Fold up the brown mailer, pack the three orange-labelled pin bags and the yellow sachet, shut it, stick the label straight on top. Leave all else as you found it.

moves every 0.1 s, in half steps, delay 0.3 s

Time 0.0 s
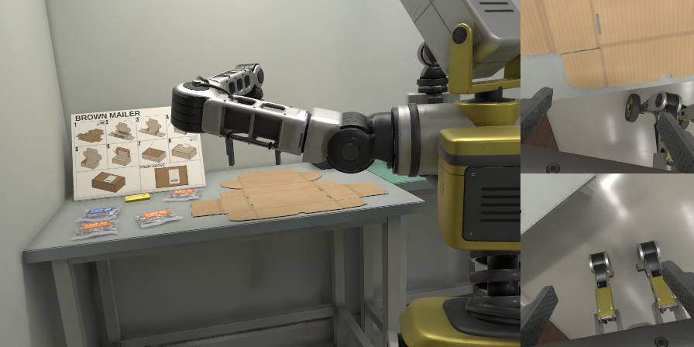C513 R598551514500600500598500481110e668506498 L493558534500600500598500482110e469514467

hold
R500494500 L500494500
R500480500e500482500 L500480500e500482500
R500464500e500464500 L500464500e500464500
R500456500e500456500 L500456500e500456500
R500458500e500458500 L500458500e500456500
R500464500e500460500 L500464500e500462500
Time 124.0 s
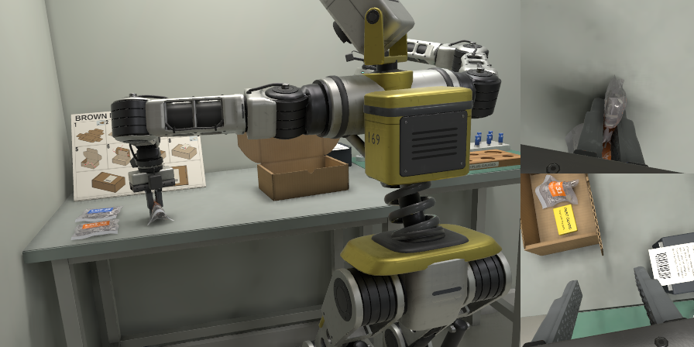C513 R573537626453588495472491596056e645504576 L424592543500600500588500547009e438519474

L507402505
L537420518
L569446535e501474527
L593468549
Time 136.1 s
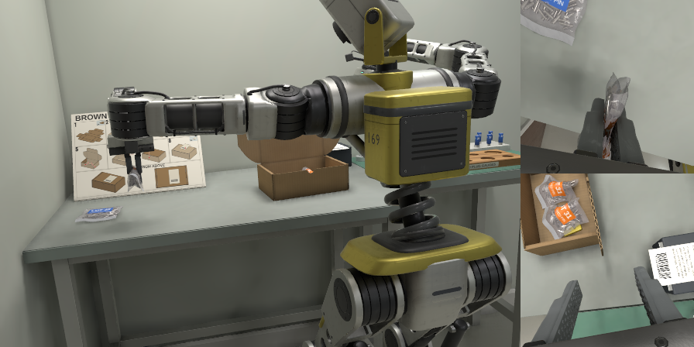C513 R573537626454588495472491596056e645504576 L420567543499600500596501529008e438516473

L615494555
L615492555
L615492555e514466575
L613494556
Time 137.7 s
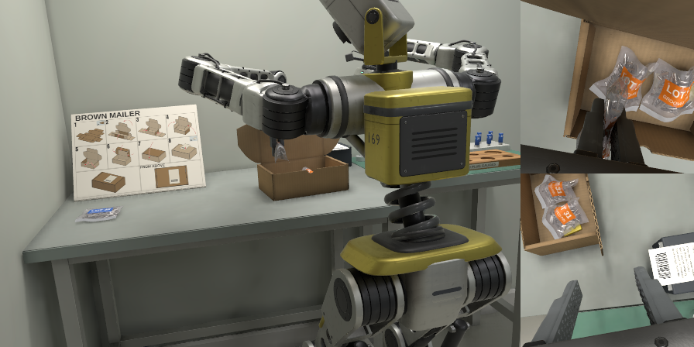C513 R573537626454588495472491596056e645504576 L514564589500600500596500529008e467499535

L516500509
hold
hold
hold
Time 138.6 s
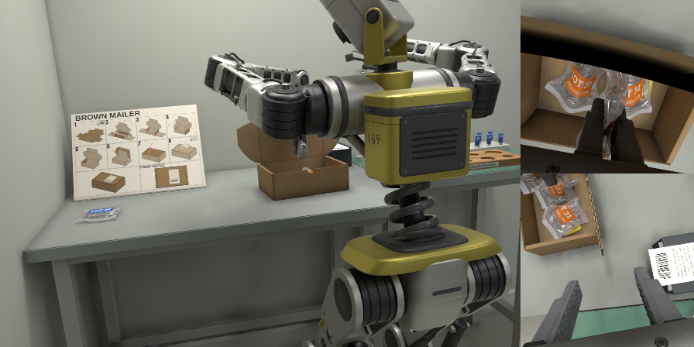C513 R573537626453588495472491596056e645504576 L526565595500600501596500529008e477502543

L500554500e504524507
L500544500500500500536
L500526500
hold
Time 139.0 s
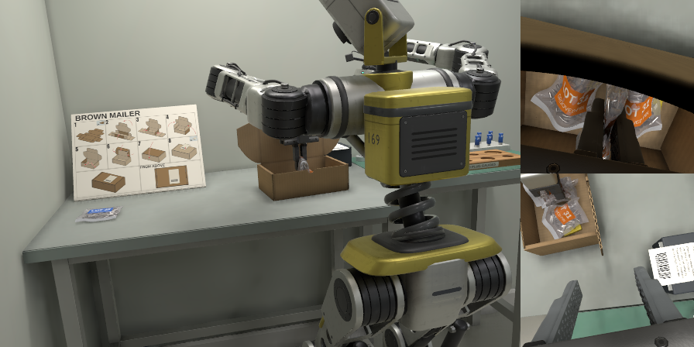C513 R573537626453588495472491596056e645504576 L526581595500600500596500529008e478508545

hold
L499492498
L499454498
L497414499500502500500
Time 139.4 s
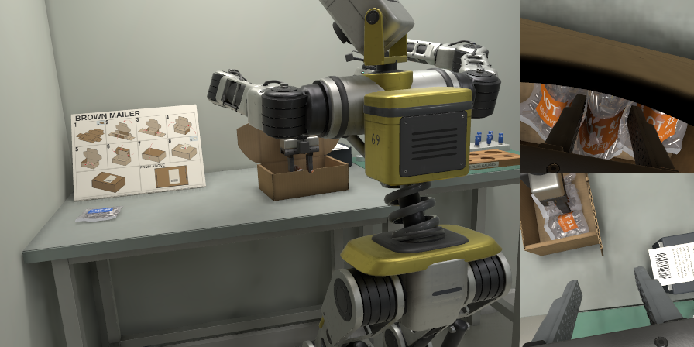C513 R573537626453588495472491596056e645504576 L526585595500600500596500529044e478510545

L482406492500510500500
L463420482500522500500e467458470
L439438472500534500500e452464458
L419452465498544501500
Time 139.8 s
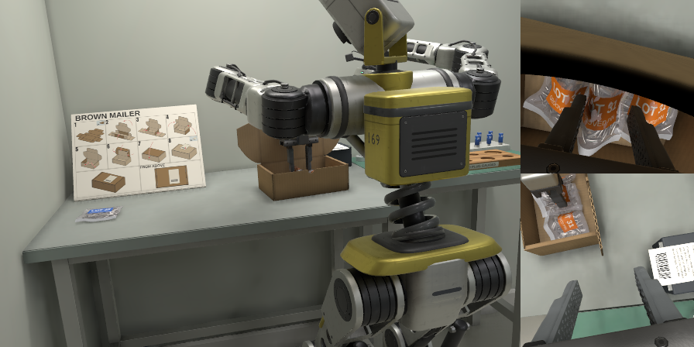C513 R573537626453588495472491596056e645504576 L525573595500600500596500527044e475504542

L410460461498550501500
L409460464500552500500
L413460471500552500500
L418460479502552499505
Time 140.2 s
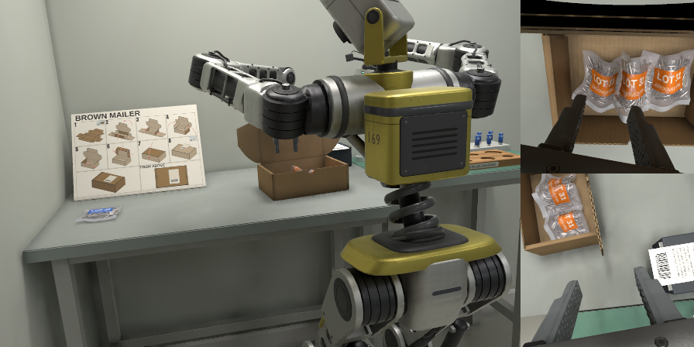C513 R573537626453588495472491596056e645504576 L511560588500600500600500499044e463499531

L425460496504554500500e470496457
L432460513506556499500e482494471
L441458530509556495500
L449458544511558494503
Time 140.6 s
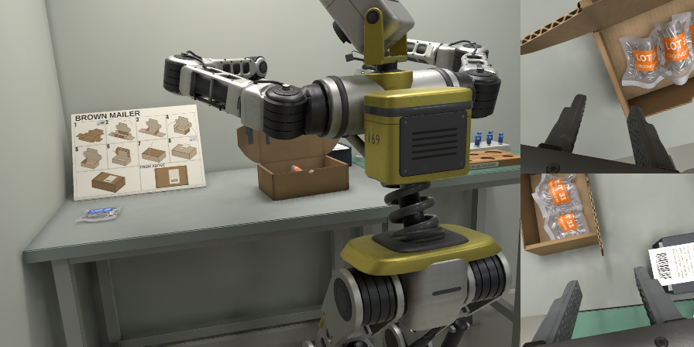C513 R573537626453588495472491596056e645504576 L492551582501600502592500460049e453499519

L454460557513560495500
L459458566515560494503
L462458571517560493500
L464460568517556493500
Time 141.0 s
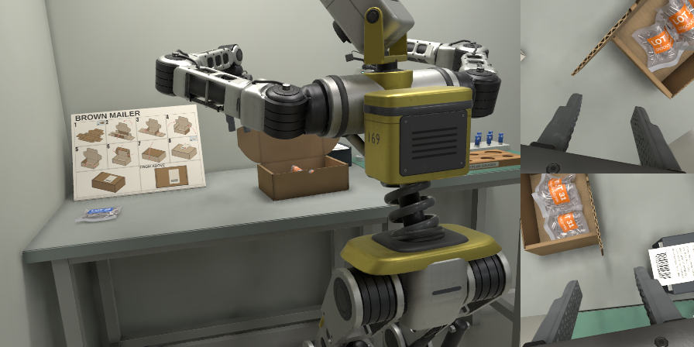C513 R573537626453588495472491596056e645503576 L479541590507599508566501425052e452499519

L479476541511534496500
L494494515504512500500
hold
hold
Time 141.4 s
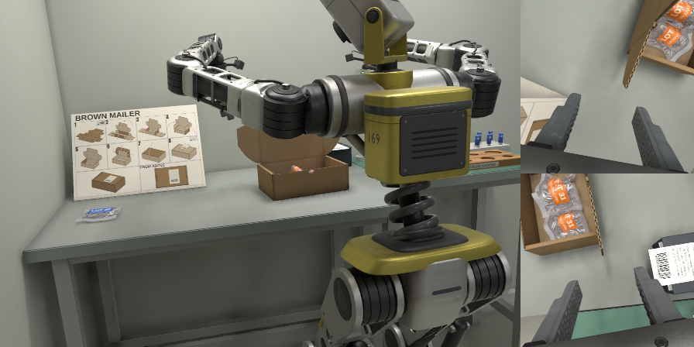C513 R573537626453588495472491596056e645503576 L471533604517598514531508405055e459499527

B499500500
B490500500
L500498500 B476500499
B463500499
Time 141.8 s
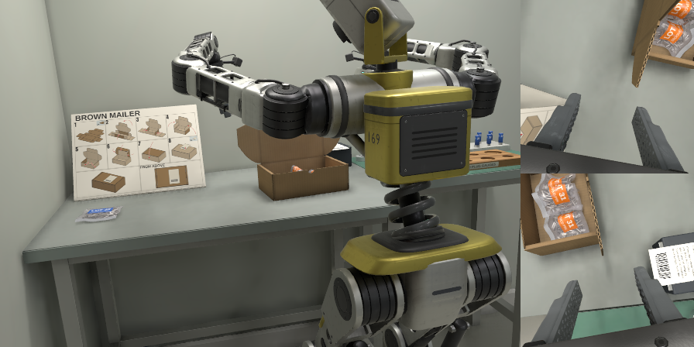C513 R573537626453588495472491596056e645503576 L471533605517597514528509405055e459499528

B460500499
B467500499
B482500500
hold
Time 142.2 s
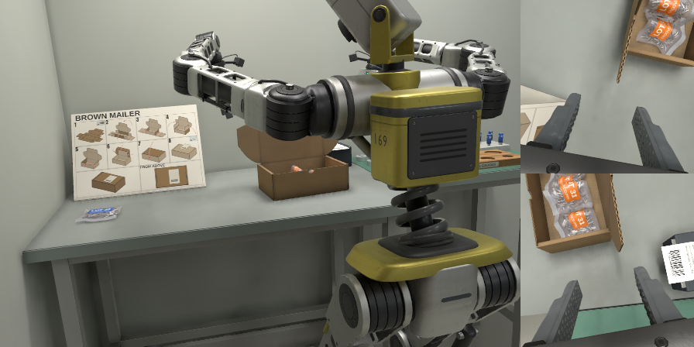C513 R576537615453588495472491596056e649503563 L474532594517597514528509405055e463499515

hold
hold
hold
hold
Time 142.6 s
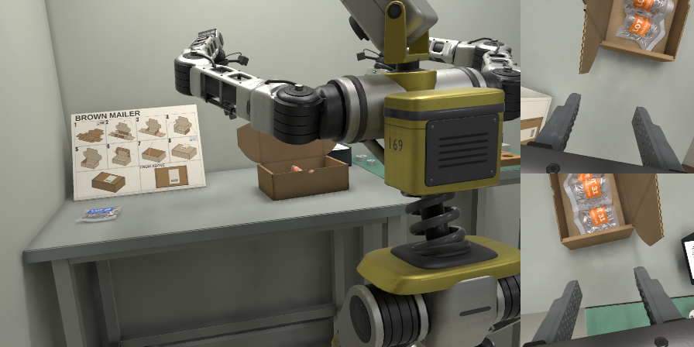C513 R578537608453588495472491596056e650503558 L476532587517597514528509405055e464499510

hold
R483502532497500499500 L520502523497500499500
R466504562496500497500 L540504547496502497500
R460514568496500497500 L542514552495502498500
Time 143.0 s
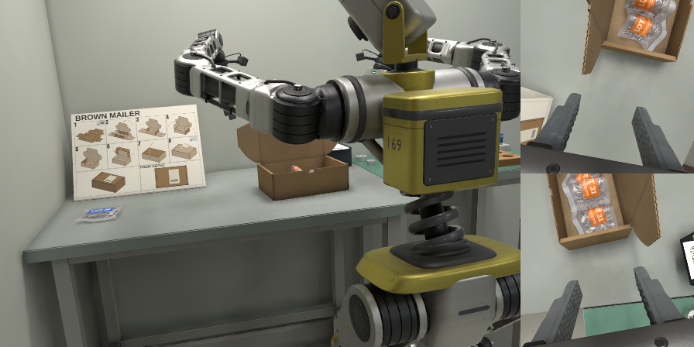C513 R578537609453588495472491596056e650503559 L476532588517597514528509405055e464499510

R463520553496500497500 L536522540
R467530527 L528534526
R469544510 L518548515500500500500
R473552501 L512554509
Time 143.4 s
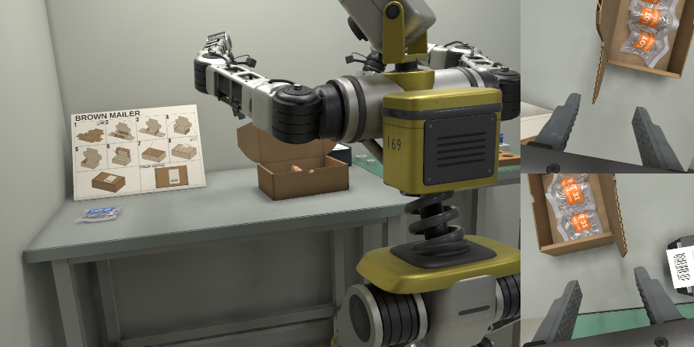C513 R570539621455589491472495596056e629505564 L484535597518598511528506404055e476500521

R476548497 L510552506
R486530499 L506532503
hold
L500500500
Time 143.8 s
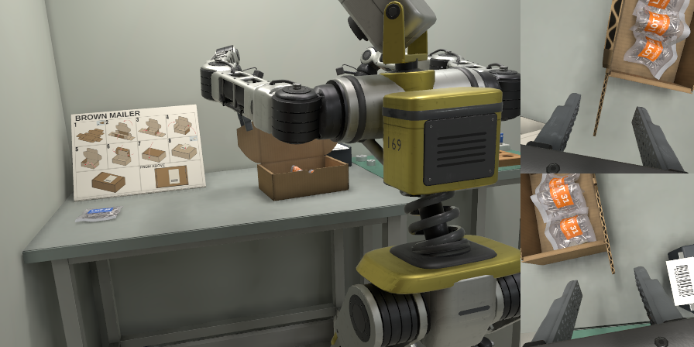C513 R564549622455589491472495596056e624510565 L487546599518598511528505404055e476505523

R502500499500500500460 L500500500500500500460
R500500500500500500460 L500500500500500500460
R500500500500500500460 L500500500500500500460
R499500498500500500482
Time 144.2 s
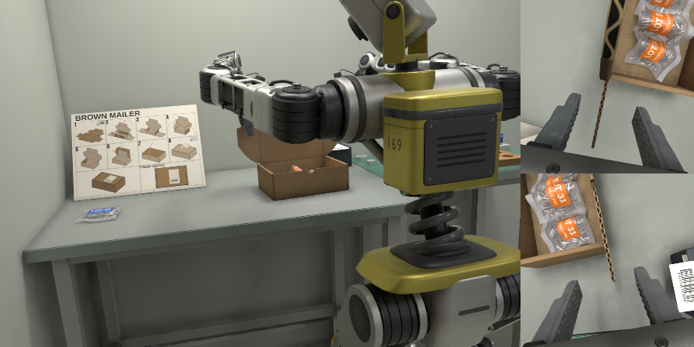C513 R564550622455589492472495596047e624510565 L488548600518598511528506404055e476506523

L500500500500500500460
L500500500500500500483
hold
hold
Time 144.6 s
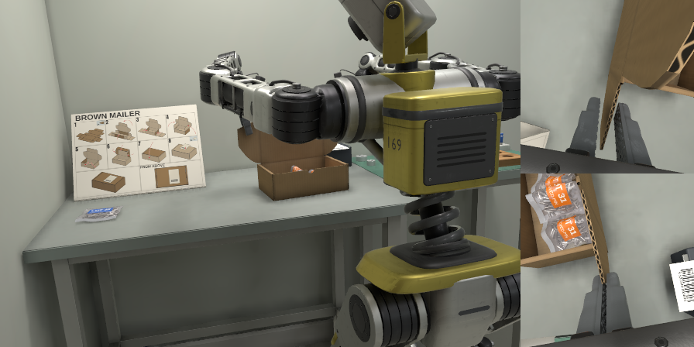C513 R564550622455589492472495596002e625510565 L488547600518598511528506404003e476506523

hold
hold
L496500502
hold
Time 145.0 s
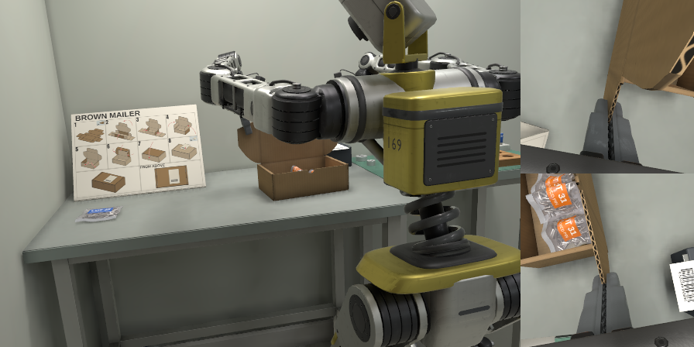C513 R564551622455589492472495596002e625510565 L488548600518598511528505404002e476506523

hold
hold
R497500490501518502500e544490496 L503500496502480499500e482492485
R495502478501538502500e578484491 L507500492504460498500
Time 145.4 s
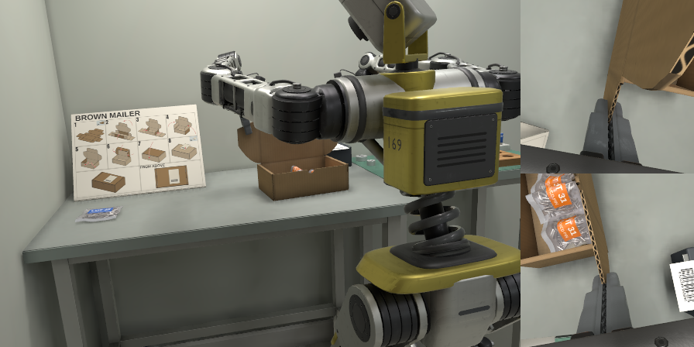C513 R564550622455589492472495596002e625510565 L488548600519598510527505404002e476506523

R492502468502548504500 L510500490505452497500
R487502468500550504500 L513502491504450495500
R486502467501550506500 L517502489504448495500
R485502465501550506500 L518502490504448495500
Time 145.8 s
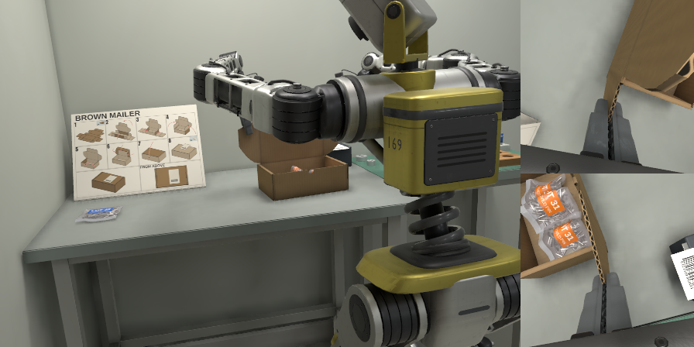C513 R564551618454589504496494600002e638508563 L488548598516597516550506413002e470505518

R485502465501550506500e526470485 L518502490504450495500
R486502467501550506500e516468487 L518502490504450495500
R485502469501550506500e503468489 L518502490504448495500
R485502472501550506500e493470492 L518502490504448495500e494486489
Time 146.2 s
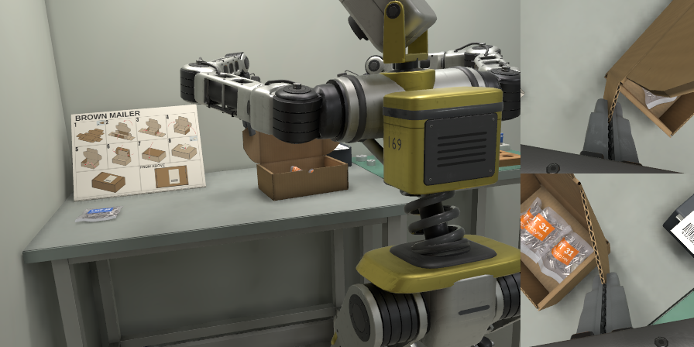C513 R563551611456587523536493593002e647503560 L490548595510597524579507439002e465504513

R483504473502550508500e482470496 L518502492506450494500e497484490
R481504474504550507500 L518502492506450494500
R478504478504550507500 L519504494509448495500
R477506479505550509500 L519504494509448495500
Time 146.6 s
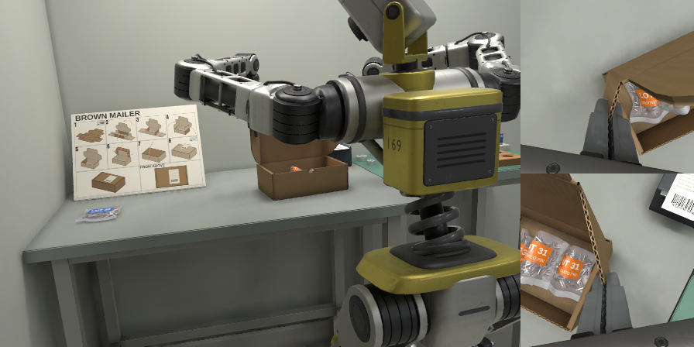C513 R560552605464584540569495572002e646496558 L494548593503595530596506474002e463501510

R476506481506550511500 L520504496511450494500
R476506481506548511500 L519506497512452493500
R482514480514540513500 L518510490519460497500e496492493
R490522478524528514500 L515516482528472501500e486494483
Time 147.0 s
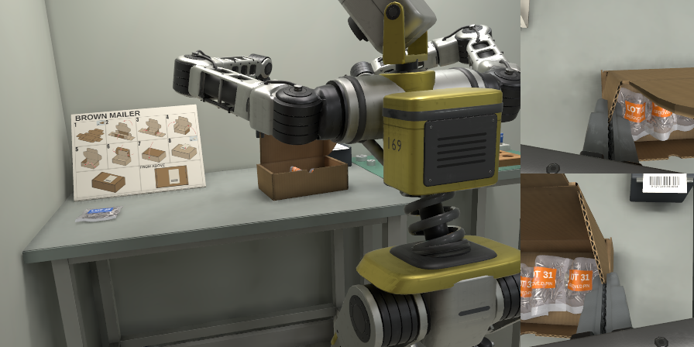C513 R555554600477580555591498541002e637492559 L497549591493593536599502514002e464499510

R499532478535514513500 L512524475538486506500e476504472
R506540478543502511500e471524509 L508532468543498513500e470516471
R509544479547496511500e467538514 L507538467545504516500e473526476
R507544484546494509500e460552515 L506540469543506515500
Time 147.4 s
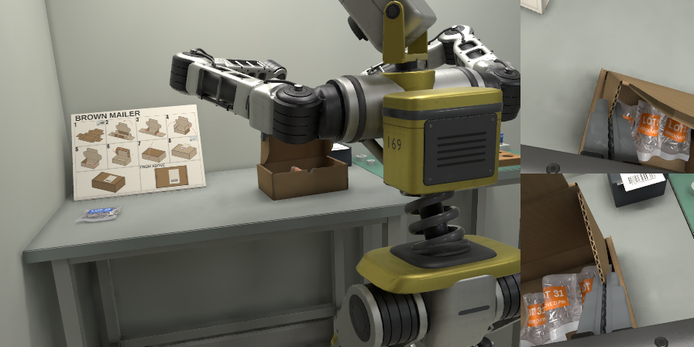C513 R552558595483566573598503521002e628494560 L501552588483583553594497535002e461499507

R503530489531496506500e472542511 L505528479528504510500
Re489516504
R499500498500500500500
L501504497497500499500
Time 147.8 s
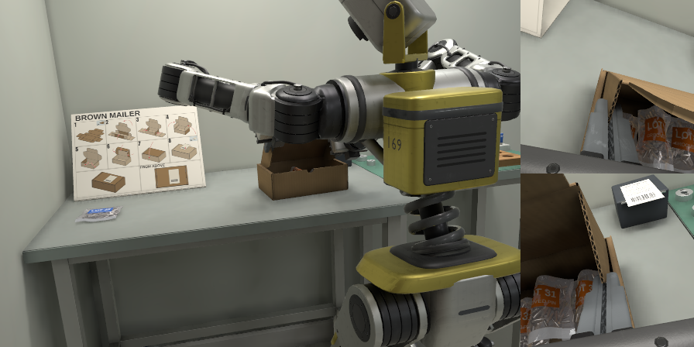C513 R554567592476538589597502525002e621503563 L502559582477560577595497530002e456505503

hold
hold
hold
hold
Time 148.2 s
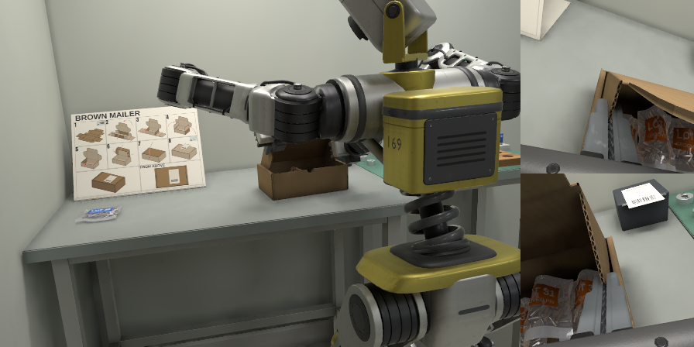C513 R554567592476537590597502525002e621503563 L502559582477559577595497530002e456505503

L501504497497500499523
L501502493
L500490468
L494480444
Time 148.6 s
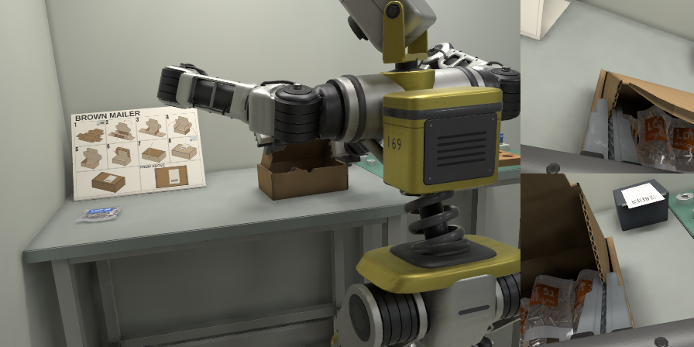C513 R554567592476537590597502525002e621503563 L502559582477560577595497530017e456505503

L457478446498502501500
L420476467494508506506e453500398
L428470485486524512500e464492401
L456460499478538519506e483482432
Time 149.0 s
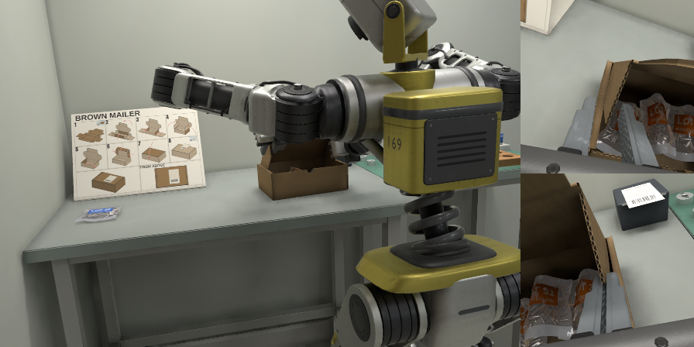C513 R554567592476538589597502525002e621503563 L499556572478560577596498529025e451505494

L474454507474546523500e497474461
L481454511471550525507
L485454510471550525500
L491452512472552527506
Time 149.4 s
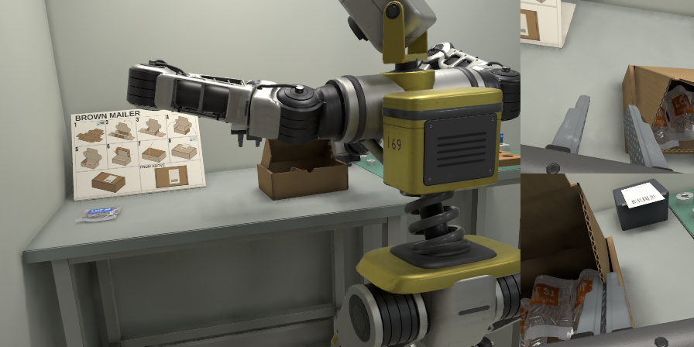C513 R554567592476538589597502525002e621503563 L487548571489569572599513504037e446502478

L501456513472552527500
L511460517471552525506
L522466522471552525500
L532468526471552525505
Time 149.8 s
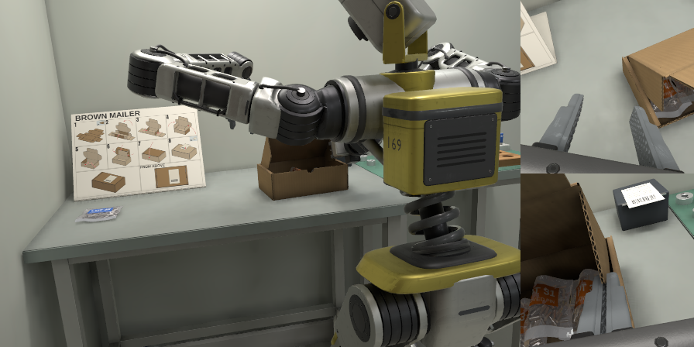C513 R554567592476538589597502525002e621503563 L485538574499582557588528462050e449495480

L544472530473552526500e558460575
L552474533473550526503
L557478533474546523500
L564484533477542520500
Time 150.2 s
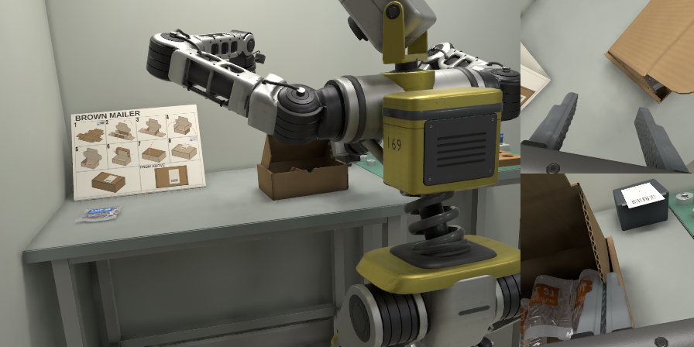C513 R554567592476538589597502525002e621503563 L492530579501593537560529426061e459487495

L574494530485530515500
L584504524491518509500e572490552
L587514516495508503500e562494541
L580526508495502498500e549502535
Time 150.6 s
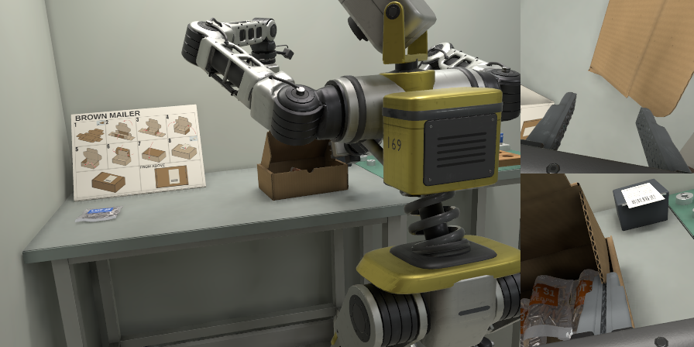C513 R554567592476538589597502525002e621503563 L507527586496598521530521407064e475483512

L550544491489500497500
L520558475484500495500
L508568473483498494500
L504574482486498496496
